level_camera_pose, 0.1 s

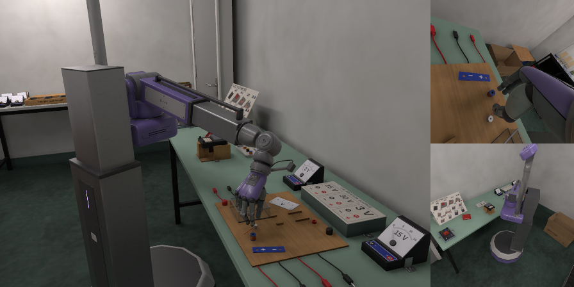R 99 539 922, 1 100 1, -62 1 -79, 31, tips 15 25 122, 23 70 123, 6 70 123, -9 32 79, -18 32 71. Base. Camera 606, -1 31 95, 100 4 0
R525635480501600501438501421031t500500500i500500500m500500500r500500500l500500500 B500500500

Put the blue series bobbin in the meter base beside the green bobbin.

R524636475500600500433500426031r500500499l501500500
